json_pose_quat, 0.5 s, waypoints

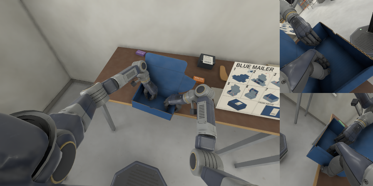R 513 -59 804, 0 0 -100, 10 100 0, 32, tips 15 23 124, 21 70 125, 4 71 125, -12 70 122, -27 69 109. L 560 103 798, -2 13 -99, 22 97 12, 6, tips 15 -36 124, 21 -57 125, 4 -58 125, -13 -58 122, -27 -60 109. Base. Camera 100 22 1437, 59 18 -78, 30 -96 0
{"right": {"position": [0.513, -0.059, 0.804], "rotation": [0.001, -0.048, -0.999, -0.001], "gripper": 0.032, "thumb": [0.015, 0.023, 0.124], "index": [0.021, 0.070, 0.125], "middle": [0.004, 0.071, 0.125], "ring": [-0.012, 0.070, 0.122], "little": [-0.027, 0.069, 0.109]}, "left": {"position": [0.560, 0.103, 0.798], "rotation": [0.018, -0.108, -0.992, -0.065], "gripper": 0.006, "thumb": [0.015, -0.036, 0.124], "index": [0.021, -0.057, 0.125], "middle": [0.004, -0.058, 0.125], "ring": [-0.013, -0.058, 0.122], "little": [-0.027, -0.060, 0.109]}, "base": [0.000, 0.000, 0.000]}

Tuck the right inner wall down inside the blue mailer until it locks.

{"right": {"position": [0.513, -0.067, 0.800], "rotation": [0.003, -0.050, -0.999, 0.000], "gripper": 0.011, "thumb": [0.016, 0.033, 0.122], "index": [0.021, 0.061, 0.124], "middle": [0.004, 0.065, 0.125], "ring": [-0.012, 0.068, 0.122], "little": [-0.027, 0.065, 0.109]}, "left": {"position": [0.559, 0.106, 0.783], "rotation": [0.017, -0.109, -0.991, -0.072], "gripper": 0.018, "index": [0.021, -0.067, 0.128], "middle": [0.003, -0.071, 0.131], "ring": [-0.013, -0.058, 0.121]}, "base": [0.001, 0.000, 0.000]}
